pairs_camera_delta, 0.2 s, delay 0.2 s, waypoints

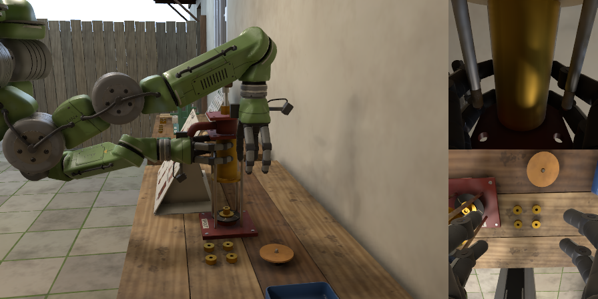R 65 27 862, 0 97 25, 14 25 -96, 86, tips 18 -51 146, 18 51 146, -18 50 146, -18 -50 146. L 5 -3 1002, 99 -3 14, -14 -25 96, 50, tips 19 32 146, 18 -34 146, -18 -34 146, -18 32 146. Base. Camera 482, 0 -97 -25

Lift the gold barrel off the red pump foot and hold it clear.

R: position x=-1 y=+0 z=+0 rotation rx=+0.0 ry=+0.8 rz=+0.2 grip=+1 thumb thumb_x=+0 thumb_y=+0 thumb_z=+0 index index_x=+0 index_y=+0 index_z=+0 middle middle_x=+0 middle_y=+0 middle_z=+0 ring ring_x=+0 ring_y=+0 ring_z=+0 | L: position x=+0 y=-77 z=-20 rotation rx=-0.2 ry=+0.1 rz=-0.4 grip=-14 thumb thumb_x=+0 thumb_y=-39 thumb_z=-17 index index_x=+0 index_y=+54 index_z=-28 middle middle_x=+0 middle_y=+54 middle_z=-28 ring ring_x=+0 ring_y=-52 ring_z=-29 | base forward=+0 left=+0 turn_left=+0.0
